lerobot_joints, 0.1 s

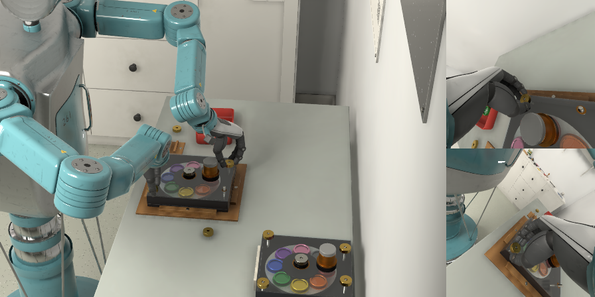R joints 97 45 -107 124 94 -41 -26, 350 -75 61, 0 -1 -100, -14 99 -1, 27, tips 15 26 124, 24 68 125, 6 68 125. L joints 98 7 -107 92 60 -97 130, 518 51 60, 0 0 -100, -73 -69 0, 16, tips 15 -32 124, 24 -63 125, 6 -61 124. Torso joints 269. Base. Camera 690 -1465 1150, -10 82 -57, 99 12 -1
{"right_j1.pos": 97.4, "right_j2.pos": 45.2, "right_j3.pos": -107.2, "right_j4.pos": 124.2, "right_j5.pos": 93.8, "right_j6.pos": -41.2, "right_j7.pos": -25.7, "right_grip.pos": 28, "right_thumb_x.pos": 14.6, "right_thumb_y.pos": 26.0, "right_thumb_z.pos": 123.7, "right_index_x.pos": 23.6, "right_index_y.pos": 67.6, "right_index_z.pos": 124.9, "right_middle_x.pos": 6.1, "right_middle_y.pos": 67.7, "right_middle_z.pos": 125.0, "left_j1.pos": 98.3, "left_j2.pos": 7.4, "left_j3.pos": -106.5, "left_j4.pos": 91.7, "left_j5.pos": 60.2, "left_j6.pos": -97.5, "left_j7.pos": 130.3, "left_grip.pos": 16, "left_thumb_x.pos": 14.7, "left_thumb_y.pos": -31.6, "left_thumb_z.pos": 123.7, "left_index_x.pos": 23.6, "left_index_y.pos": -63.2, "left_index_z.pos": 124.9, "left_middle_x.pos": 6.2, "left_middle_y.pos": -61.1, "left_middle_z.pos": 124.1, "t1.pos": 269.0, "forward.pos": 0.0, "left.pos": 0.0, "turn_left.pos": 0.0}

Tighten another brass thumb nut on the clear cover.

{"right_j1.pos": 94.5, "right_j2.pos": 39.1, "right_j3.pos": -102.7, "right_j4.pos": 114.0, "right_j5.pos": 112.3, "right_j6.pos": -54.4, "right_j7.pos": -59.1, "right_grip.pos": 29, "right_thumb_x.pos": 14.7, "right_thumb_y.pos": 25.2, "right_thumb_z.pos": 124.8, "right_index_x.pos": 23.6, "right_index_y.pos": 68.4, "right_index_z.pos": 125.6, "right_middle_x.pos": 6.1, "right_middle_y.pos": 67.8, "right_middle_z.pos": 124.9, "left_j1.pos": 101.1, "left_j2.pos": 14.5, "left_j3.pos": -110.3, "left_j4.pos": 101.9, "left_j5.pos": 52.6, "left_j6.pos": -84.1, "left_j7.pos": 114.8, "left_grip.pos": 1, "left_thumb_x.pos": 16.1, "left_thumb_y.pos": -45.4, "left_thumb_z.pos": 119.8, "left_index_x.pos": 22.5, "left_index_y.pos": -56.3, "left_index_z.pos": 123.0, "left_middle_x.pos": 6.1, "left_middle_y.pos": -57.4, "left_middle_z.pos": 122.1, "t1.pos": 270.3, "forward.pos": -0.1, "left.pos": -0.1, "turn_left.pos": 0.0}
